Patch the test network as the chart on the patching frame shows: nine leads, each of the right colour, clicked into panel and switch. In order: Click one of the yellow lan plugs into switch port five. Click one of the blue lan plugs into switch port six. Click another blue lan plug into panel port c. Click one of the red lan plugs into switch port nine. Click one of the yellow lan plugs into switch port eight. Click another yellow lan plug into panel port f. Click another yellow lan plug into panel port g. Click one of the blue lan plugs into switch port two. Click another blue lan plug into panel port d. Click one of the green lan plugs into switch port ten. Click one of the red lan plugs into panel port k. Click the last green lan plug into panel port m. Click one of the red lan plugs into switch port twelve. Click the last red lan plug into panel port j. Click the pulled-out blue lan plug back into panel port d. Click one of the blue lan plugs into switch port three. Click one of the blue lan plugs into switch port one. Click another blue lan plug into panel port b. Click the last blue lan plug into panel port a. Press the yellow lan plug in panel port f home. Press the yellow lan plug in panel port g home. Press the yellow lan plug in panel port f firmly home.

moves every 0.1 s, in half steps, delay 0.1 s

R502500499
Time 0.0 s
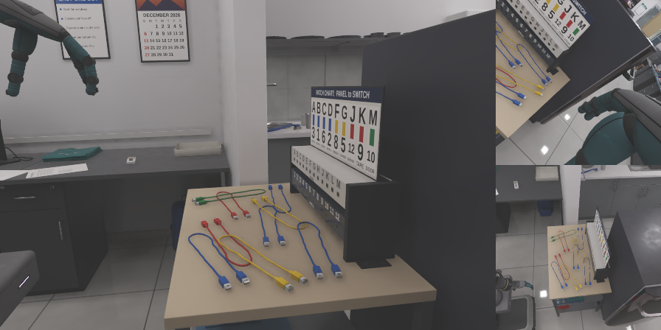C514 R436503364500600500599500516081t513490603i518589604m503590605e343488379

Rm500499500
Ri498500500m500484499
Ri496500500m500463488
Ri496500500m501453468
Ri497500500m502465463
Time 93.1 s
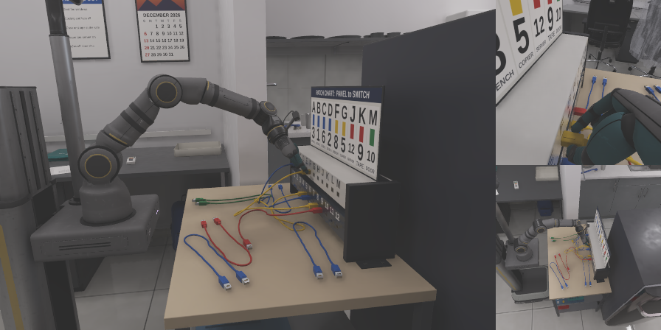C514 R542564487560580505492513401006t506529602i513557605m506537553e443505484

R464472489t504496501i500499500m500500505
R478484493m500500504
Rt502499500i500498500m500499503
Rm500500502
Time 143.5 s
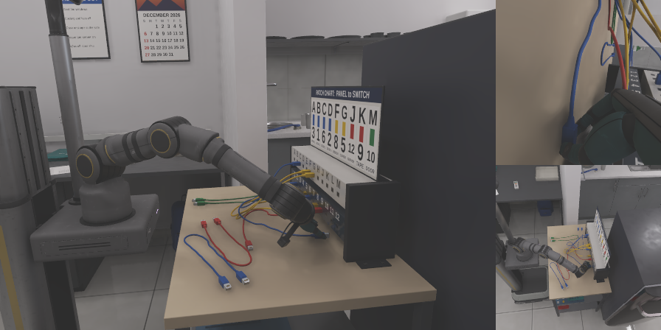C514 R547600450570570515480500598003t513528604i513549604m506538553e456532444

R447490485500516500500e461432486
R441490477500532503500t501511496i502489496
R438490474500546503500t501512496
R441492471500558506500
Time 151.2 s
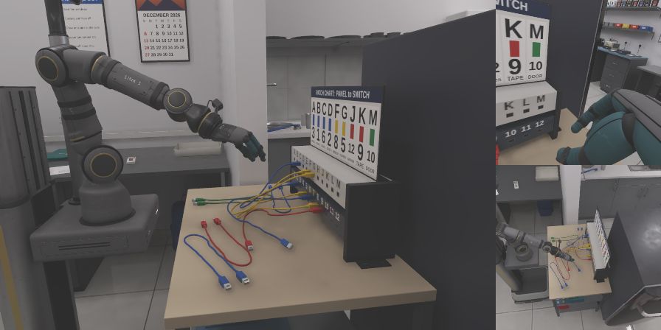C514 R506545439554579530563486424013t513522605i513557605m505537562e390488458

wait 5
R504504499501502502500
R506510498501506504500
R510520497505512509500
R515532493509518513500
R519542491510526518500
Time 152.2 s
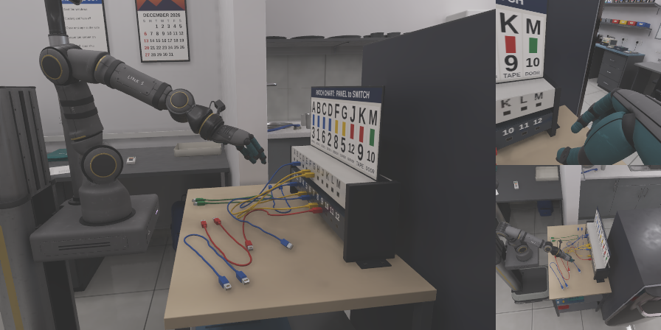C514 R506547438553580529561489421013t513522605i513557605m505537562e392488459

R521554490513534521500
R522562489512540524500
R522568489511548525500
R522572489508554525500e601512571
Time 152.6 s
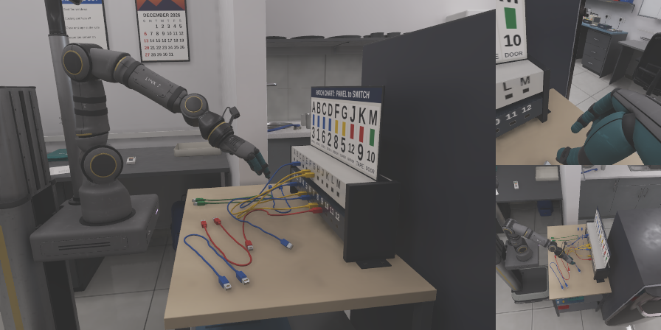C514 R509556437549584526546500411013t513522605i513557605m505537562e401487465

R521574490505560522500e606522586
R522572495500564518500e607536600
R520566499496566514500e604550606
R518564503489568509500e600564610
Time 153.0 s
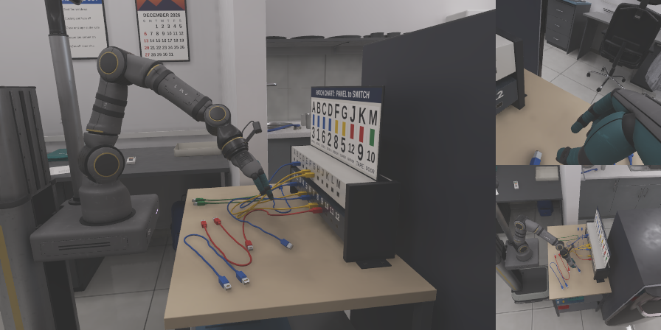C514 R512567435544589513515507401013t513522605i513557605m505537562e417489477

R515562508485566505500e591578612
R513560515480564499500e580592611
R511556519478560493500e569602607
R511554525477554488500e555608601
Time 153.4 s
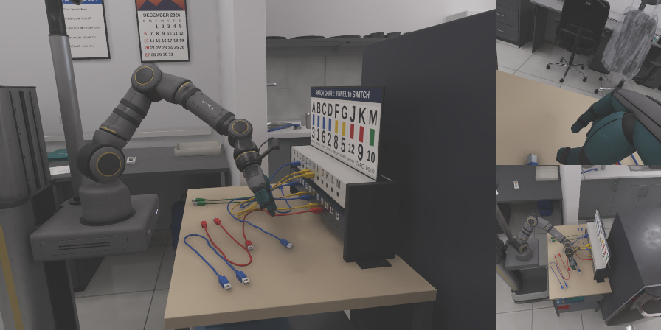C514 R515578436543589488475499403013t513522605i513557605m505537562e435504498

R508550528474548485500e541612591
R506550529474542482500e531612579
R503546531474536482500e521606567
R502542530477530483500e511598556
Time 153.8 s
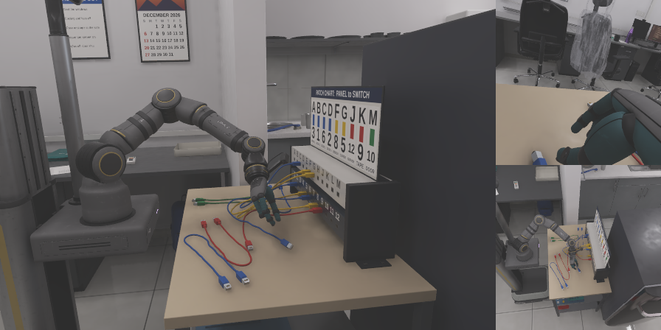C514 R516585439545583467454490412013t513522605i513557605m505537562e440517509

R501538526480524486500e507588544
R500534521484518487500e502576536
R499526517488514489500
R498518513491508492500
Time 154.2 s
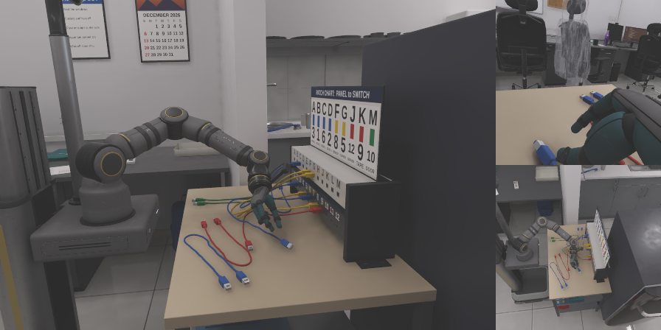C514 R516591443546574451441485421013t513522605i513557605m505537562e442534518

R498510507
R500504503497502497500
hold
hold
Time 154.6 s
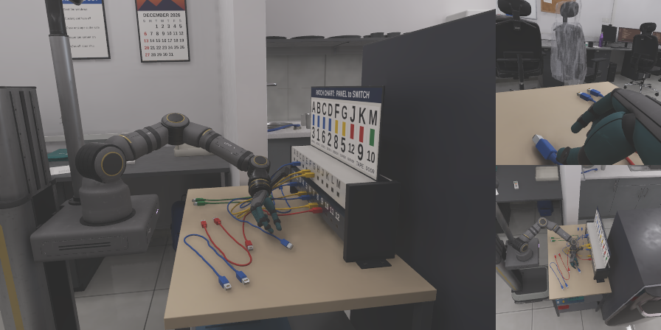C514 R516592444547572449439484423013t513522605i513557605m505537562e442537519

hold
R506504492t500498500i500502500
R515508487
R526514478
R532518473
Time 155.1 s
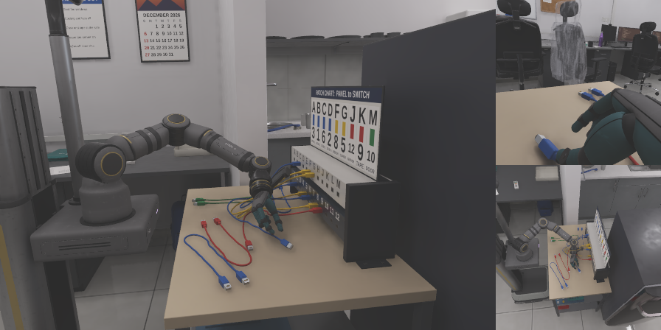C514 R517593443547572448438484423015t513520605i513559605m505537562e443537518

R530524474
R524528479
R515526487
R509522492
